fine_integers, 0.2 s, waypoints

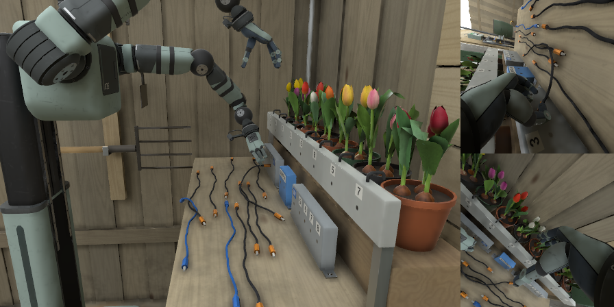R 550 81 1210, 0 0 -100, 100 0 0, 81, tips 13 -10 103, 18 89 104, 3 90 105, -11 90 102. L 582 218 858, 43 -2 -90, 6 100 0, 13, tips 14 -21 90, 14 -58 92, 6 -36 62, -9 -33 55. Base. Camera 405 -891 1198, 5 96 -26, 100 -6 -1
54974,8113,120957,22204,22217,-39,8060,1252,-1034,10329,1775,8898,10428,330,8962,10528,-1055,8989,10218,58173,21762,85823,831,26996,-144,1317,1397,-2144,9041,1402,-5835,9178,564,-3607,6195,-861,-3348,5549,0,0,0

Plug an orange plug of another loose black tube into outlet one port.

54921,8149,120963,22207,22214,-54,8060,1251,-1032,10330,1776,8897,10428,329,8961,10529,-1056,8988,10219,56405,21808,86848,-75,26939,32,1225,1415,-2140,9048,1383,-5685,9175,564,-3631,6221,-864,-3358,5501,-21,-3,3
